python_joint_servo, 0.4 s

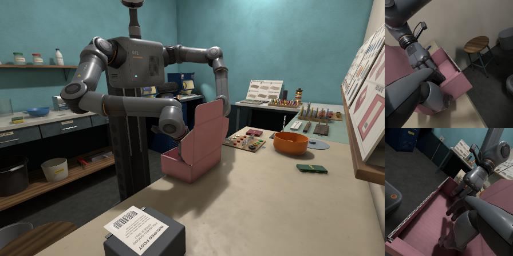R joints 30 44 -40 91 84 -65 -63, 543 -151 857, 5 1 -100, -2 100 1, 51, tips 17 15 124, 27 85 125, 6 80 124, -16 80 121. L joints 84 36 -126 79 -3 22 78, 523 -7 858, -1 1 -100, -2 100 1, 4, tips 17 -47 121, 25 -67 124, 6 -68 123, -14 -68 121. Torso joints 746. Base. Camera 962 -664 1204, -59 75 -30, 79 62 -1
right.servo_j([0.524, 0.774, -0.706, 1.582, 1.468, -1.132, -1.101])
right.gripper.move(0.051)
right.move_thumb(0.017, 0.015, 0.124)
right.move_index(0.027, 0.085, 0.125)
right.move_middle(0.006, 0.080, 0.124)
right.move_ring(-0.016, 0.080, 0.121)
left.servo_j([1.468, 0.620, -2.193, 1.373, -0.044, 0.389, 1.361])
left.gripper.move(0.004)
left.move_thumb(0.017, -0.047, 0.121)
left.move_index(0.025, -0.067, 0.124)
left.move_middle(0.006, -0.068, 0.123)
left.move_ring(-0.014, -0.068, 0.121)
torso.move(0.746)
base.move(0.000, 0.000, 0.000)

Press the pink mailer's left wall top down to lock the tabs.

right.servo_j([0.496, 0.910, -0.657, 1.875, 1.401, -1.142, -0.744])
right.gripper.move(0.050)
right.move_thumb(0.017, 0.014, 0.123)
right.move_index(0.027, 0.081, 0.124)
left.servo_j([1.458, 0.608, -2.194, 1.308, -0.030, 0.434, 1.354])
left.gripper.move(0.000)
left.move_thumb(0.021, -0.070, 0.108)
left.move_index(0.024, -0.053, 0.120)
left.move_middle(0.006, -0.063, 0.122)
left.move_ring(-0.014, -0.063, 0.120)
torso.move(0.748)
